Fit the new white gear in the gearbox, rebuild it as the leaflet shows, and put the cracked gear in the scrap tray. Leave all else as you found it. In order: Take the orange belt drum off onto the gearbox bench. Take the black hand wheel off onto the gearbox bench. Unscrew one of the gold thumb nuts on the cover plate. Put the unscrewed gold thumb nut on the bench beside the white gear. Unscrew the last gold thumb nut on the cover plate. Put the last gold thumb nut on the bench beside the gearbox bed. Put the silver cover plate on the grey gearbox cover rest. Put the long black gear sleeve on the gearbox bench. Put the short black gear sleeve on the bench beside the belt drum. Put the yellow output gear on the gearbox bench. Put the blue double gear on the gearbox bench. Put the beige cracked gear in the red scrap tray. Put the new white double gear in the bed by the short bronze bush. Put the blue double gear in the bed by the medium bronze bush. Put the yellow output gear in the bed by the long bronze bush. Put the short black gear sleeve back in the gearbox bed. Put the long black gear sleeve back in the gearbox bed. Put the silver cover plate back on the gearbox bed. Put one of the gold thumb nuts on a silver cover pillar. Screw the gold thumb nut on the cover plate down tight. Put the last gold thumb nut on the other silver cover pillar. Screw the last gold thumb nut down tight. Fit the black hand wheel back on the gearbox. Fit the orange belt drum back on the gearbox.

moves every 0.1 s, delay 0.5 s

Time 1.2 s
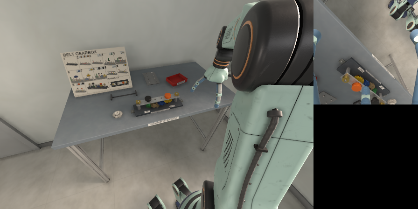C543 R562593367500600500419500442142t500418647i571541647m429541647e534511287

hold
B503499498
B512498492
B525495483
B537493474
B546491468
B554489463
B560487459
B563486457
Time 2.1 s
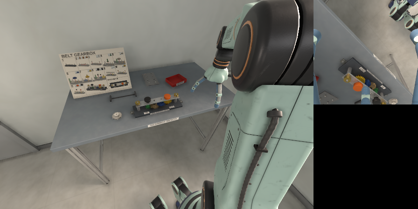C543 R562593368500600500419500442142t500418647i571541647m429541647e534511287

B563486456
B561486458
B555488461
B548490466
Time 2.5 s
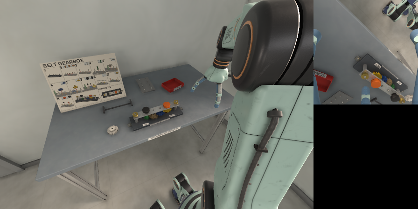C543 R562593367500600500419500442142t500418647i571541647m429541647e535511285

B539492472
B529494480
B517496488
hold
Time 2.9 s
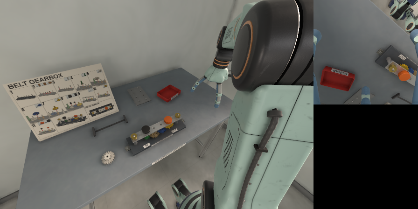C543 R563593367500600499419500442142t500418647i571541647m429541647e536511284

hold
hold
hold
hold
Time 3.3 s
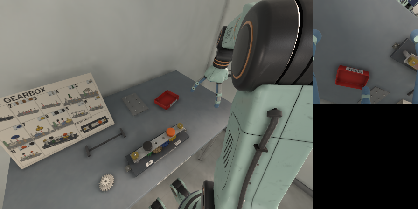C544 R563593367500600499419500442142t500418647i571541647m429541647e535511286

hold
hold
R497499498500502500500t500508500i493496500m507496500
R493498495500504500500t500512500i490494500m510494500
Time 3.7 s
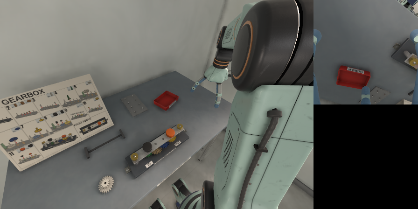C543 R562593367500600500419500442142t500418647i571541647m429541647e534511288

R488499491500505500500t500511500i490495500m509495500
R484501487500506500500t500508499i491495499m509495499
R478503484500507500500t500506500i491495500m509495500
R474504481500508500500t500505500i491494500m509495500
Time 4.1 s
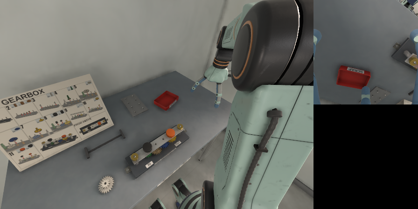C543 R562593367500600500418500442142t500419647i570541647m430541647e534511287

R471506479500508501500t500506500i490494500m510494500
R471507479500507501500t500507500i490494500m510494500
R471507479500507500500t500508500i490494500m510494500
R471508478500508500500t500508500i490494500m510494500
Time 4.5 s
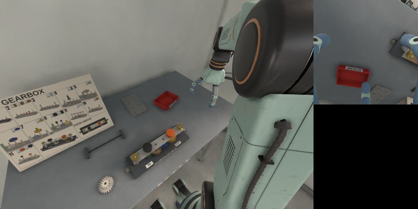C543 R556593363500600500414500449116t500433647i557533647m443533647e532510283

R471508478499508501500t500508500i490494500m510494500
R471509479499507501500t500508500i490494500m511494500
R471509479500507501500t500508500i495498500m505497500
R471509479500507501500t500512500i496498500m504498500
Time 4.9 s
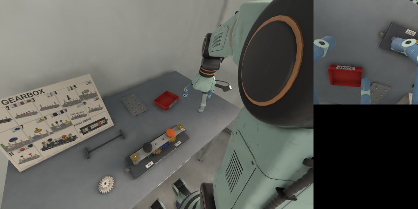C543 R544596354500600500409500459092t500441647i545526647m455526647e529508273

R472510479500507501500t500512500
R473510480499507501500t500504499i492495498m509495498
R476509482499507501500t500518494i474485489m526485489
R479509485500507501500t500508498i491495497m509495497
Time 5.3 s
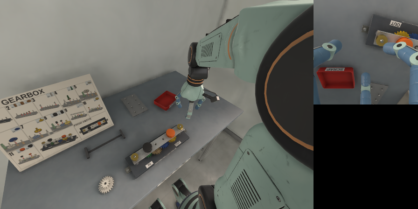C543 R531600345501600500405501470067t500451647i533519647m467519647e529507264

R483509488500506501500t500499502i508505503m491505503
R486507490500505501500
R491506493500504500500t500495502
R495505496500503500500
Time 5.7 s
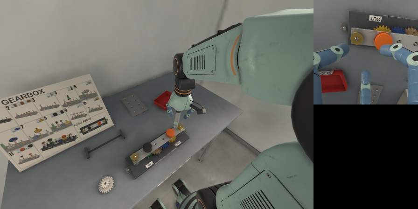C543 R519604337500600500402500481050t500463646i527516646m473515646e532507258

Ri502501500m499501500
hold
hold
R504502498499500501500
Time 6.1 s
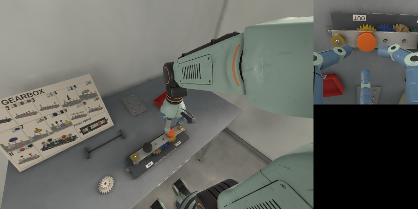C543 R512607332500600501401500489050t500466647i528516647m472516647e534507256

R507505496
R505511497
R502517499
R500521500
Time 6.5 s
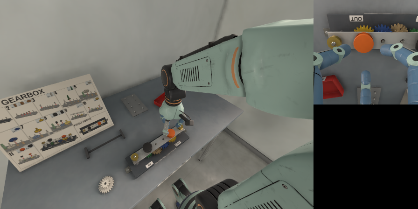C543 R511608331500600500400500491054t500465647i530518647m470518647e535507256

R500521500
R500516500
R500510500
R500506500
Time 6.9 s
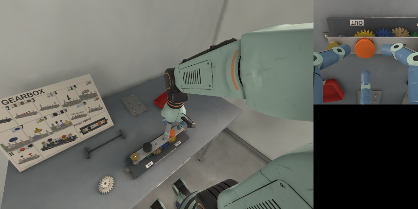C543 R513612330499600500400499491054t500465647i530518647m470518647e534507256

hold
hold
Rt500506500i495497500m505497500
hold
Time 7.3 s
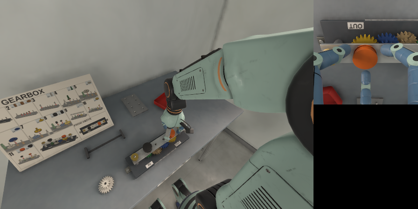C543 R513620330499600499400499491054t500465647i531518647m470518647e533507261

Rt500506500i495497500m505497500
Rt500506500i495497500m505497500
Rt500506500i495497500m505497500
Rt500506500i495497500m505497500
Rt500501500i495497500m501499500
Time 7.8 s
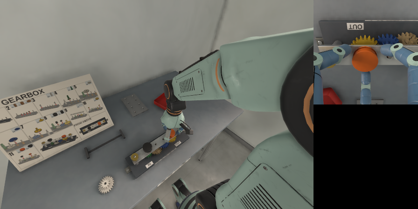C543 R513621330499600500400499491051t500466647i530517647m471517647e532507262

Rt500505498i494496498m506496498
Rt500513494i486492492m516491492
Rt500520491i478487487m524486486
Rt500521490i477487486m525485485
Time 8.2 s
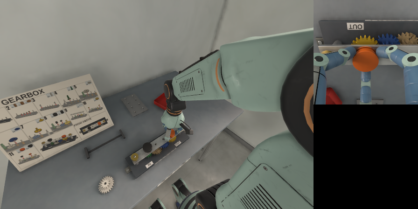C543 R513621330499600500400499491037t500474647i523514647m477514647e532507262

Rt500520491i478487487
R500500500t500519491m524485486
hold
hold
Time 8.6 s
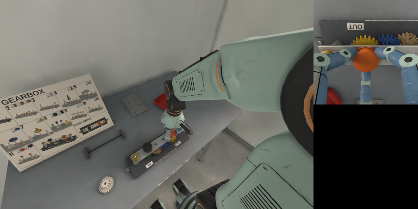C543 R513621330499600500400499491032t500476647i520512647m478513647e532507262

R500497500
R500495500
R500494499
R500495499
R500495500
R500495500
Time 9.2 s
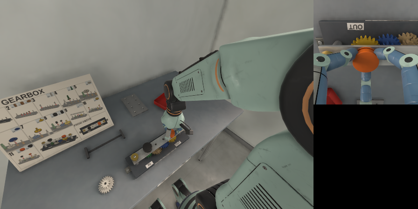C543 R513621330499600500400499491030t500477646i520512646m479513646e532507262

R500495500
R500493501
R499493507
R498495515
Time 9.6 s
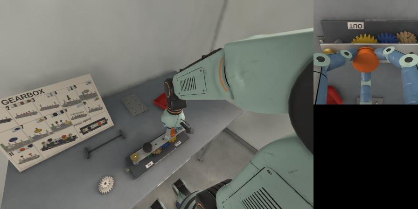C543 R513618330499600500400499491030t500477646i519512646m479512646e533507261

R497501527
R496507537
R496514543
R496520544
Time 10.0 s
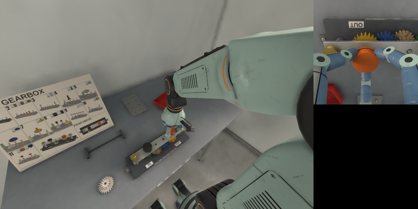C543 R513616330499600500400499491030t500477646i519512646m479512646e533507259

R496526540
R497531535
R498531523m523484486
R499529514
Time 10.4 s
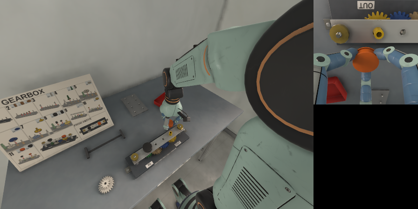C543 R512617343499600499400499491030t500477646i519512646m479512646e530508269

R499522506
R500514501
R500507499
R500503500
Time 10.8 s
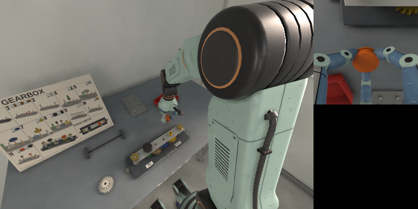C543 R510629359499600499400499491030t500477646i519512646m479512646e525513289

hold
Ri480486488
hold
hold
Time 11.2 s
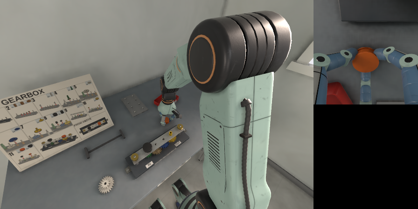C543 R510637361499600499400499491030t500477646i519512646m479512646e523517298

Rt500510496i489493495m512492494
Rt500501500i499500500m501500500
Rt500498500i502501500m498501500
Rt500496500i503502500m497502500
Rt500490500i509505500m492504500
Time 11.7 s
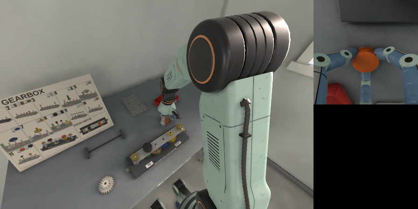C543 R510637362499600500400499491031t500477646i520512646m479512646e523517298

Rt500488500i510505500m490505500
Rt500489500i510505500m490505500
Rt500492500i508503500
Rm496502500
Rt500503500i496497499m505497499
Rt500513498i483491496m516491496
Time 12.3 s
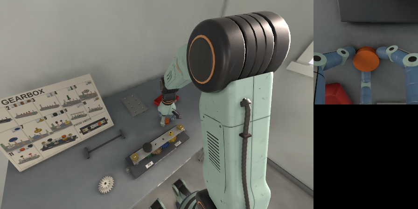C543 R510637362499600500400499491043t500470646i525516646m474515646e523517298

Rt500521494i475486491m525486491
R500495500t500519494i477487491m522487491
R500484500t500492503i512507504m489507504
R498475496t500489504i515509505m485509505
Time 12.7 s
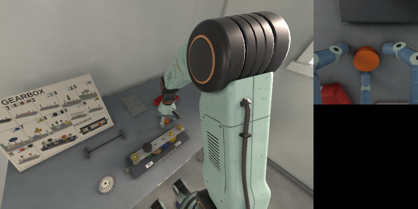C543 R510637362499600500400499491061t500461646i534519646m467519646e523517298

R495469489500498500500t500489503i517509504m484510504
R490467479500496500500t500497500i506503501m494503501
R486470468500495500500i499499500m501499500
R482475460500494500500t500502499
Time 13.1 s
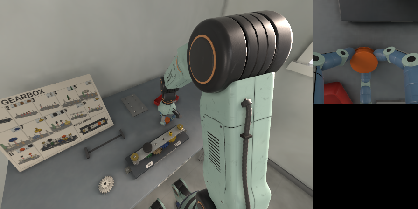C543 R510636361499600500400499491030t500473644i519511643m481511643e523517297

R480481456499494500500t500501500
R479485455499494500500
R479488454499494500500
R479490454499494500500
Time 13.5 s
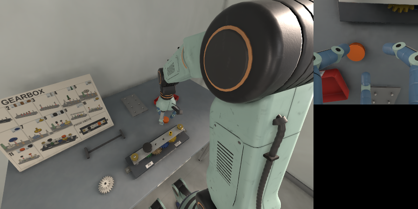C543 R507623355499600500401499488060t500463647i534519647m467519647e525512287

R479493454499494500500
R481496458498495500500
R484498464498495501500
R488501473499495501500
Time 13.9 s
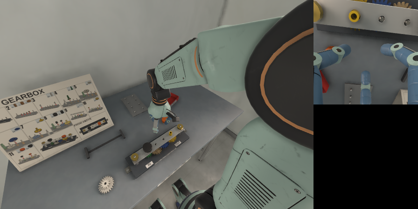C543 R498614336500600501402500479055t500465647i531518647m469518647e530508270

R492504482499496501500
R495504491
R498502496499499500500
hold
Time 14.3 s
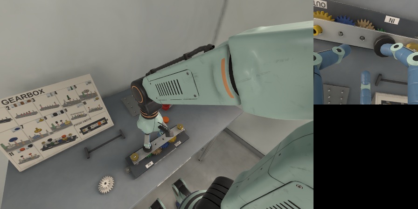C543 R489612318500600500404500471055t500465647i531518647m469518647e539507261

hold
hold
R500507501
R500513502
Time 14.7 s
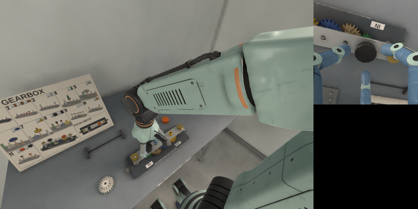C543 R486613311499600500406499467055t500465647i531518647m469518647e542507260

R500514502
R500511501
R500507500
hold
hold
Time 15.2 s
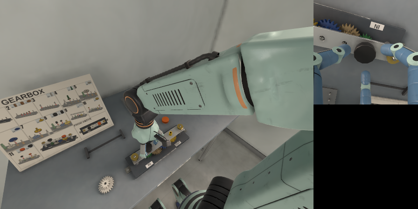C543 R486614311500600500406499466055t500465647i531518647m469518647e541507261

Rt500505500i495497500m505497500
hold
Rt500505500i495497500m505497500
Rt500505500i495497499m506497499
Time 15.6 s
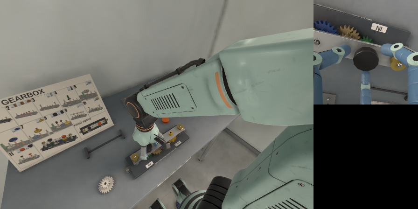C543 R486619312500600499406499466055t500465647i531518647m469518647e539507263

Rt500505500i495497499m505497499
Rt500505500i495497500m505497500
Rt500505498i493496497m507496497
Rt500517493i479488489m521488489
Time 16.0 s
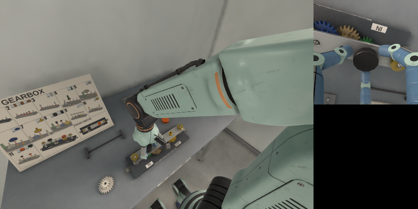C543 R486619312500600500406499466045t500469647i527515647m473515647e539507263

Rt500528485i466481477m533481477
Rt500531483i463479473m536479473
Rm536480474
Rt500529484
R500500500
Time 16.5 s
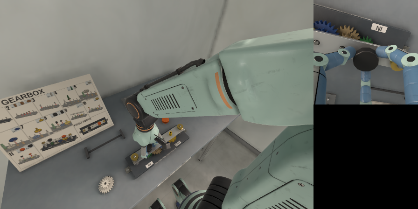C543 R486619312500600500406499466037t500473647i524513647m477513647e539507263

hold
hold
R500497500
R500495500
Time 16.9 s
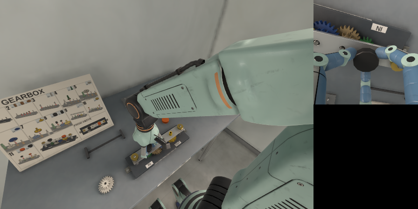C543 R486619312500600500406499466034t500475646i522513646m478512646e539507263

R500493500
R500493500
R500494500
R499494501
R498494507
R497495516
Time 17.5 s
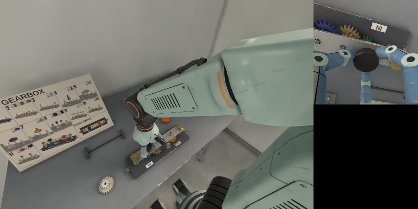C543 R486617312499600500406499466034t500475646i522513646m478512646e539507263

R494502530
R491510541
R490518548
R490523549
